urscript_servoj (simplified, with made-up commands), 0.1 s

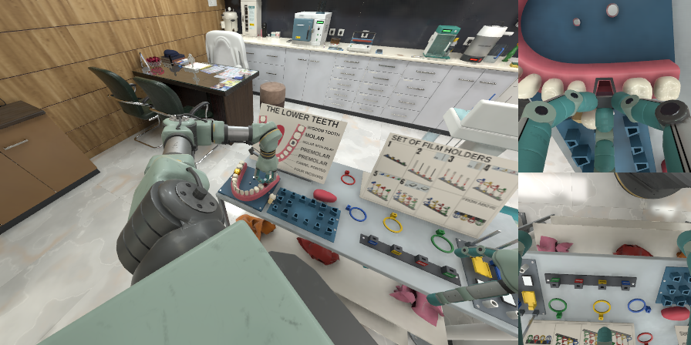R joints 92 33 -81 114 -126 121 130, 436 -120 256, 0 0 -100, 0 100 0, 142, tips 0 -82 147, 71 41 147, -71 41 147. L joints 41 74 -55 104 -135 98 38, 395 465 67, 0 0 -100, 76 65 0, 9, tips 0 16 146, 14 -8 146, -4 -3 145. Torso joints 452. Base. Head 54 46. Camera 73 67 646, 40 56 -72, 81 -58 0
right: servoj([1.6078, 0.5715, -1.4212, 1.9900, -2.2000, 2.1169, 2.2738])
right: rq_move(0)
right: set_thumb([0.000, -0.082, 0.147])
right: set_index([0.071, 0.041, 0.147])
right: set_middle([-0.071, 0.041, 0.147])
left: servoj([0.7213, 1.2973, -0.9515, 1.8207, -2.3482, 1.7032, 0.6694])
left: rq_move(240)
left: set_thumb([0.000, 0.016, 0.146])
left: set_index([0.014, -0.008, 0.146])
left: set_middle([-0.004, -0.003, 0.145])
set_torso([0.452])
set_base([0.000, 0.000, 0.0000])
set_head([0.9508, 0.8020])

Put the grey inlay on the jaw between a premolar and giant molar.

left: servoj([0.7076, 1.2892, -0.9539, 1.8114, -2.3498, 1.6842, 0.6741])
left: rq_move(255)
left: set_thumb([0.000, 0.009, 0.143])
left: set_index([0.007, -0.002, 0.142])
left: set_middle([0.000, 0.001, 0.143])
set_base([0.000, 0.000, -0.0002])
